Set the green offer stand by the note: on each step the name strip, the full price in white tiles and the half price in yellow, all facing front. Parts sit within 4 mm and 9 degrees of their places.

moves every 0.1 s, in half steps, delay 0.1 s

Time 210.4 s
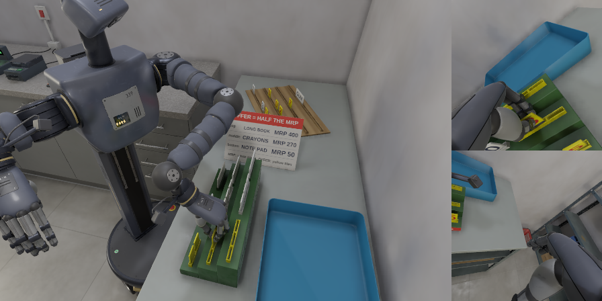C541 R402622332500600500562500421096t515488623i521606624m504606625r487607622l472604602e313607346 L490667352506600498403506524000t515461624i524447625m506447625r489457556l478458551e500610431

hold
hold
hold
L500502500t500493498i499504499m500504498
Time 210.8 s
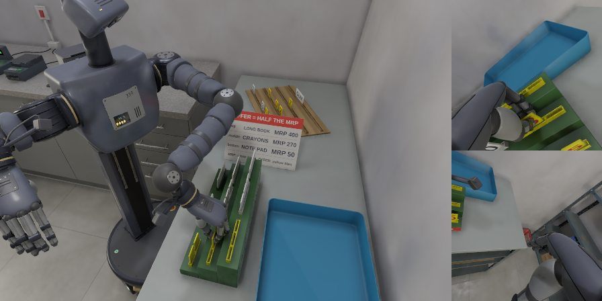C541 R402622332500600500562500421096t515488623i521606624m504606625r487607622l472604602e313607346 L490669352506600498403506524000t515461624i524447625m506447625r489457556l478458551e500611431

Lt500499500i500501500m500501500
Lt500501500i500499500m500499500
Lt500502500i500497500m500497500
Lt500503500i500495500m500496500
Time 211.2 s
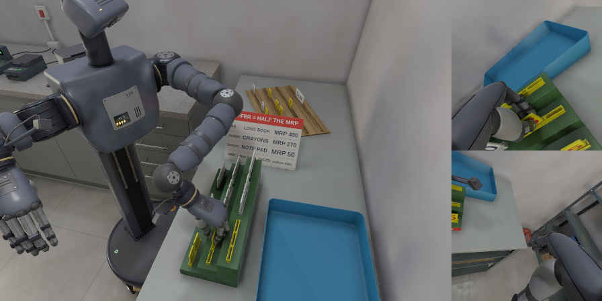C541 R402622332500600500562500421096t515488623i521606624m504606625r487607622l472604602e313607346 L490669352506600498403506524002t515463625i524446626m506445625r489457556l478458551e500611431

Lt500506500i500493500m500494500r500501502l500501501
Lt500504500m500495500r501503503l501502503
Lm500496500r500502506l501502506
Lr500500504l500500504
